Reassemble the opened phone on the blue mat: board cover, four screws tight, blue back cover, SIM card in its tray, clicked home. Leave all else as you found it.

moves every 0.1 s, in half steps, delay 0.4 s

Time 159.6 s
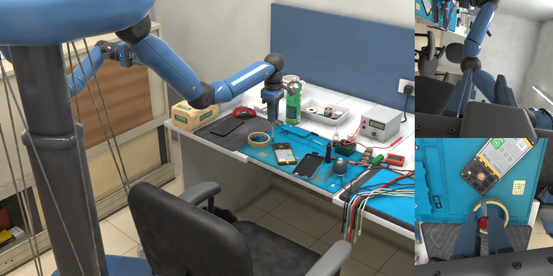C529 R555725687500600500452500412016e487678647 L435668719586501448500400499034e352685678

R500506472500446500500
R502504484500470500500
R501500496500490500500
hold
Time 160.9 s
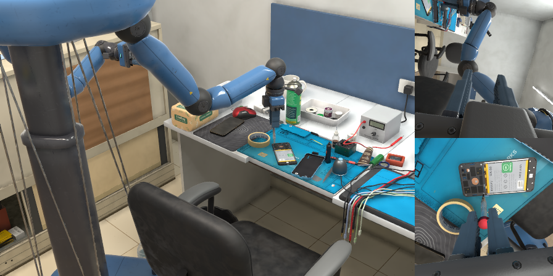C529 R555727677500600500515500401016e485681642 L435668719586501448500400499034e352685678

R500508503500606500500
R503508500501606501500
R503508500501606501500
R503508503499606501500
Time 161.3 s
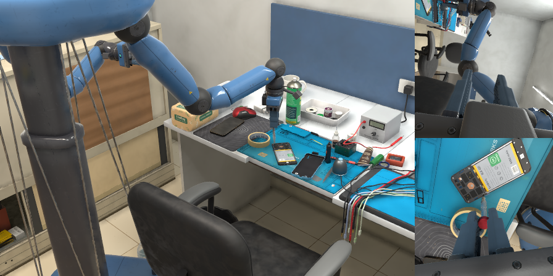C529 R555727678500600500456500410016e485681642 L435668719586501449500400499034e352685678

R503508503499606501500
R501508501500606500500
R503508497501606501500
R503508497501606501500
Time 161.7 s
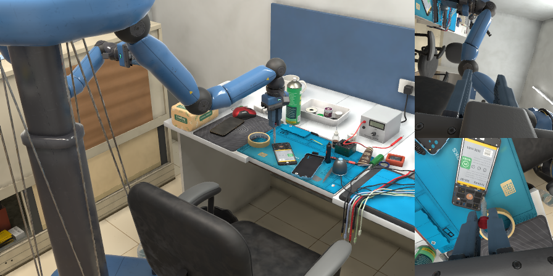C529 R555727678500600500405501469016e485680642 L435668719586501449500400499034e352685678

R500508497500606500500
R500508497500606500500
R501508496501606501500
R500508497500606503500
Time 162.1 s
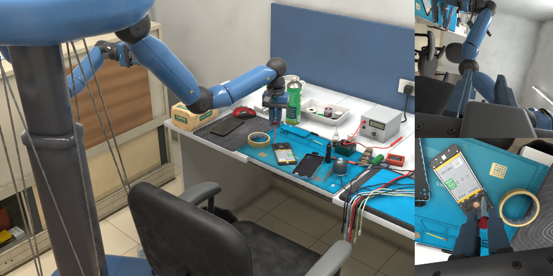C529 R556727678500600500411500546016e486680642 L435668719586501448500400499034e352685678

R500508497500606503500
R499508496501606501500
R497508497500608500500
R496508499500606500500
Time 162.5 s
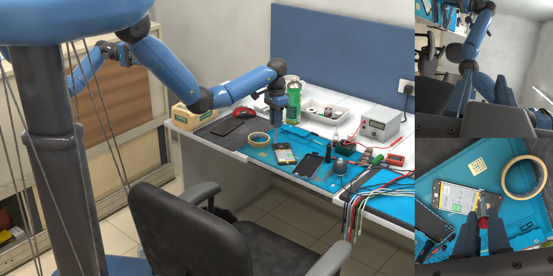C529 R557727677501600500471500596016e486680642 L435668719586501448500400499034e352685678

R497508497501606501500
R497508497501606501500
R497508497501606501500
R494508500500606500500
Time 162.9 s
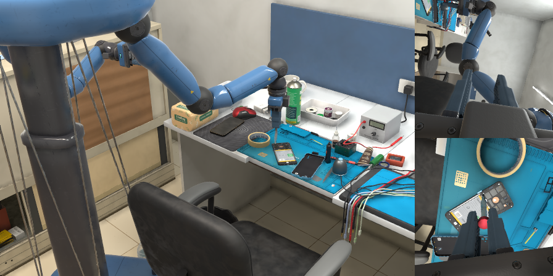C529 R557727677501600500549500587016e486680642 L435668719586501448500400499034e352685678

R496508501500606500500
R497508500501606501500
R497508500501606501500
R496506501500600500500
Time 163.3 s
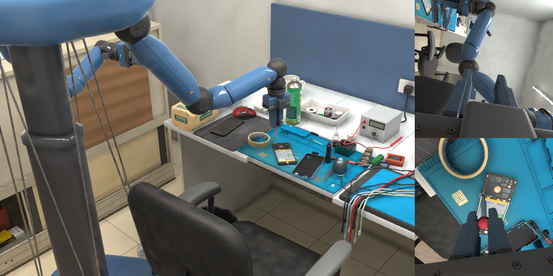C529 R556727676500600500596500526016e485681642 L435668719586501448500400499034e352685678

R497498500500562500500
R500490500501516501500
R500490500500460500500
R501494499500416500500
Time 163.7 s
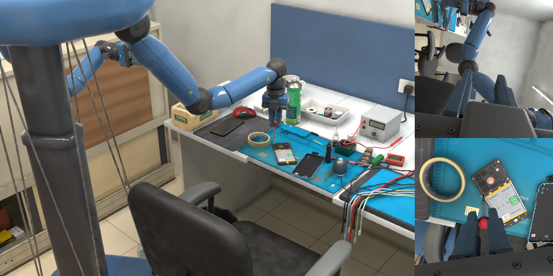C529 R555727676500600500587500450016e485681642 L435668719586501449500400499034e352685678

R501498499500400500500
R504498499500396500500
R504498501500396500500
R504498501500396500500
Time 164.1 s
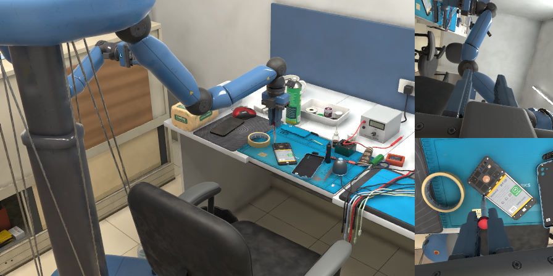C529 R555725677500600500589500454016e485681642 L435668719586501449500400499034e352685678

R501500501500396500500
R501500501500396500500
R501500501500394500500
R501500501500394500500
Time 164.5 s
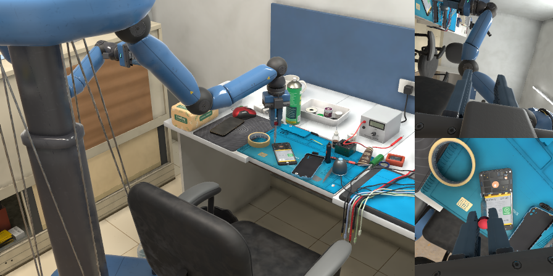C529 R556725677500600500595500531016e486680642 L435668719586501449500400499034e352685678

R500500503500396500500
R500498503500396500500
R500498503500396500500
R497500503500396500500
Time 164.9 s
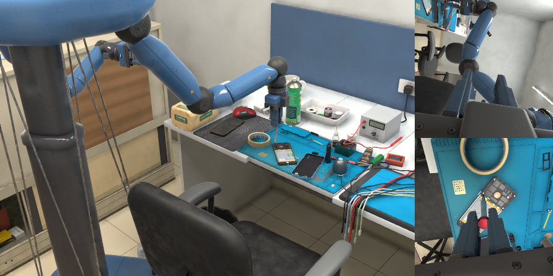C529 R557725677500600500544500590016e486680642 L435668719586501448500400499034e352685678

R497500503500396500500
R499500501500394500500
R499498501500394500500
R496498501500396500500
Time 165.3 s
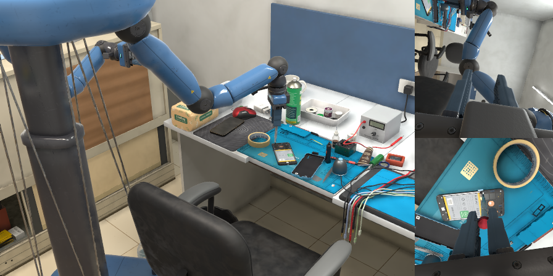C529 R557725678500600500467500594016e486680642 L435668719586501448500400499034e352685678

R496500501500396500500
R496500499500394500500
R497500497500396500500
R499500499500396500500
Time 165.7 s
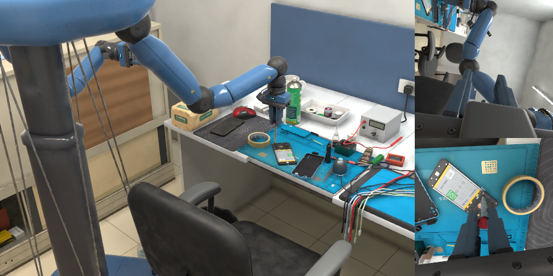C529 R556725678500600500409500542016e486680642 L435668719586501449500400499034e352685678

R499498499500396500500
R496498496501394499500
R496500496501394499500
R499500499500396500500
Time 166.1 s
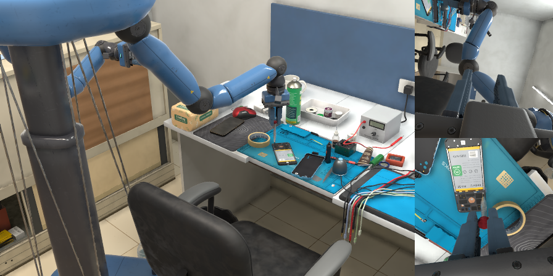C529 R556725678500600500406500465016e486680642 L435668719586501448500400499034e352685678

R500498497500396500500
R500498497500402500500
R500500497500440500500
R501500499500480500500
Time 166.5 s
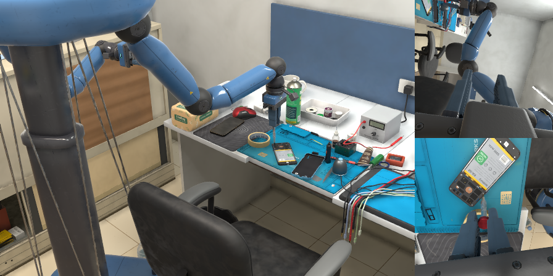C529 R555725677500600500460500408016e485681642 L435668719586501448500400499034e352685678

hold
R500498500
hold
hold
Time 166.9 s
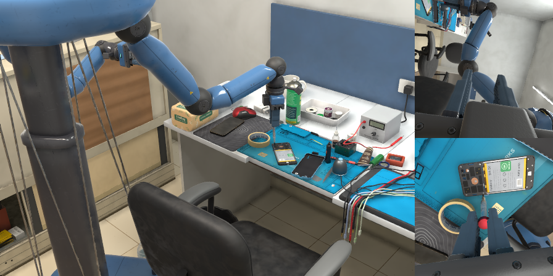C529 R555725677500600500515500401016e485681642 L435668719586501449500400499034e352685678

R500502500
R499508499
R499510499
R500510500500506500500
R500508503500544500500
R500508503500584500500
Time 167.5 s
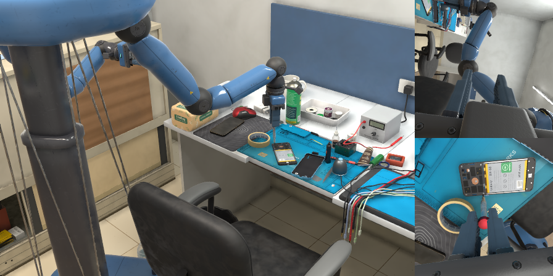C529 R555726677500600500516500401016e485681642 L435668719586501448500400499034e352685678

R500508503500602500500
R500508503500604500500
R500508503500606500500
R501508501500606500500
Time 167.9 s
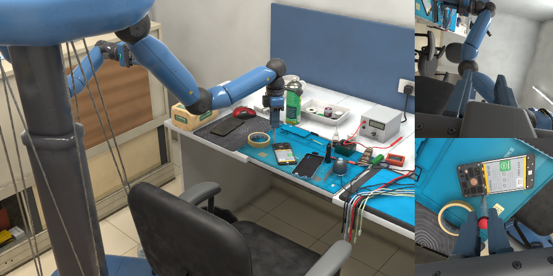C529 R555727677500600500493500400016e485681642 L435668719586501448500400499034e352685678

R501508501500606500500
R503508503499606501500
R503508503499606501500
R501508499500606500500
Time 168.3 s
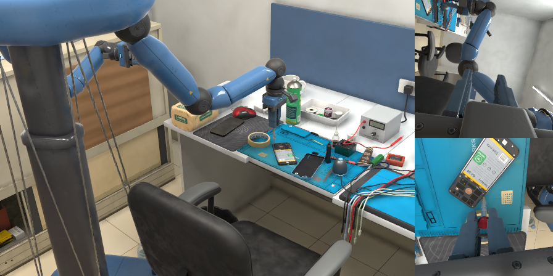C529 R555727678500600500424500435016e485681642 L435668719586501449500400499034e352685678

R501508499500606500500
R503508497501606501500
R501508496501606501500
R501508499499606501500
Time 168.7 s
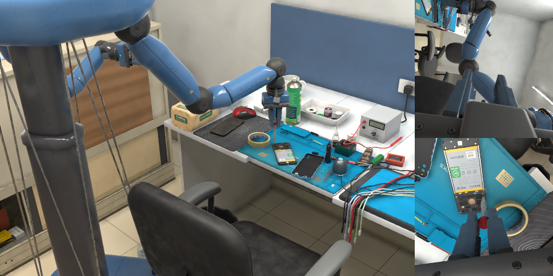C529 R556727678500600500400500508016e485681642 L435668719586501449500400499034e352685678

R501508499499606501500
R501508499499606501500
R499508496501606501500
R499508496501606501500
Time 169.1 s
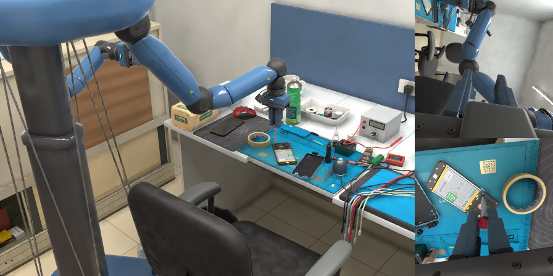C529 R556727678501600501436500577016e486680642 L435668719586501448500400499034e352685678

R499508496501606501500
R497508497500606500500
R496508499500606500500
R497508497501606501500
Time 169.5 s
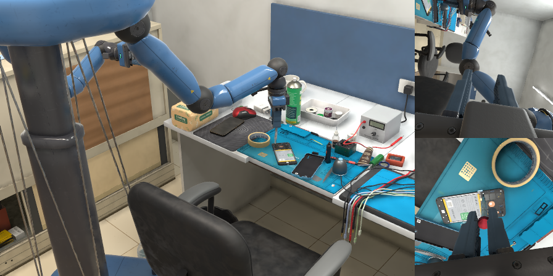C529 R557727677500600500511500599016e486680642 L435668719586501448500400499034e352685678

R497508497501606501500
R496508499501606501500
R494508500500606500500
R496508499501608501500
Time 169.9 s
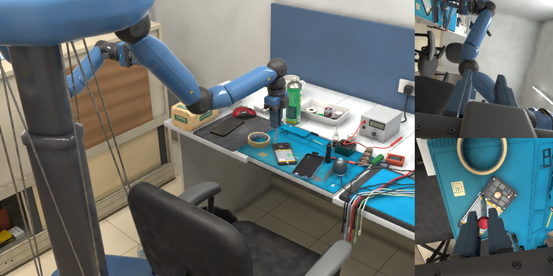C529 R556727677501600500579500562016e486681642 L435668719586501448500400499034e352685678

R497508500501606501500
R497506500501598501500
R496498501500562500500
R499490501500516500500
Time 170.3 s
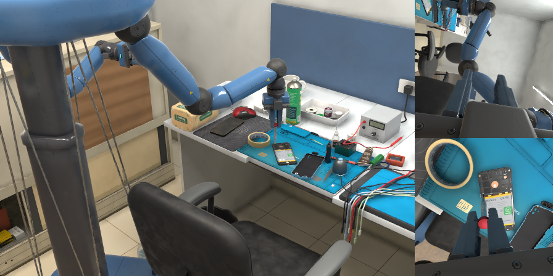C529 R556727676501600500599499487016e485681641 L435668719586501448500400499034e352685678

R501488499500460500500
R501494499500416500500
R501498499500398500500
R503498500500396500500
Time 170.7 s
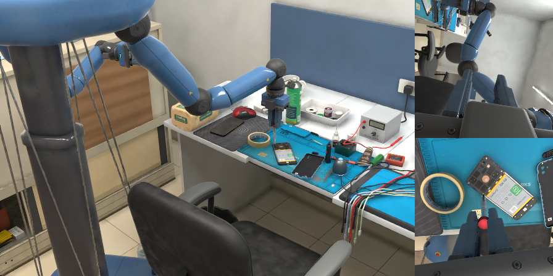C529 R555726677500600500577500436016e485681641 L435668719586501449500400499034e352685678

R504500501500396500500
R504500501500396500500
R504498501500396500500
R501498501500396500500
